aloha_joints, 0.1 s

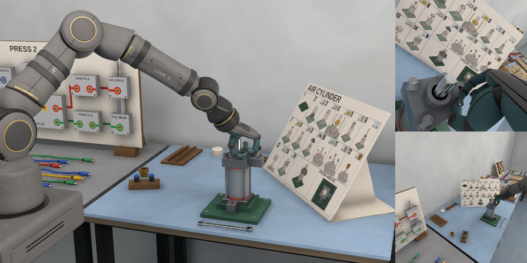R joints 20 42 -32 90 48 20 -16, 476 -385 947, 15 8 -99, 49 -87 0, 1, tips 15 28 91, 17 46 93, 6 37 53. Torso joints 582. Base. Camera -849 -769 1414, 90 35 -27, 35 -94 -2
[0.352, 0.727, -0.561, 1.571, 0.846, 0.346, -0.276, 0.01, 0.015, 0.028, 0.091, 0.017, 0.046, 0.093, 0.006, 0.037, 0.053, 0.582, 0.000, 0.000, 0.000]

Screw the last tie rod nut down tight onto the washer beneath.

[0.690, 0.723, -0.247, 1.467, 0.948, 0.520, -0.881, 0.04, 0.015, 0.026, 0.091, 0.015, 0.048, 0.093, 0.006, 0.037, 0.053, 0.582, 0.000, 0.000, 0.000]
